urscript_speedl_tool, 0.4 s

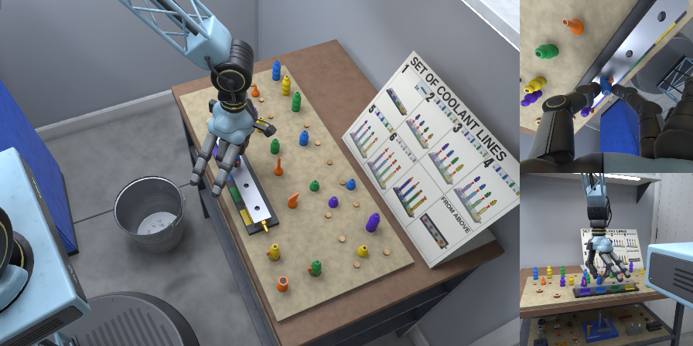R -61 865 637, -3 100 -4, -52 -5 -86, 17, tips 0 -21 175, 30 126 155, 0 19 177, -30 126 156. Base. Camera 957, 0 83 56, 100 0 0

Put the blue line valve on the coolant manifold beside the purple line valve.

speedl(in_tool([-0.002, 0.000, -0.036, -0.05, 0.05, -0.62]), a=5)
rq_move(215)
set_thumb([0.000, -0.013, 0.001])
set_index([0.000, 0.000, 0.000])
set_middle([0.000, 0.016, 0.001])
set_ring([0.000, 0.000, 0.000])
set_base([0.000, 0.000, 0.000])
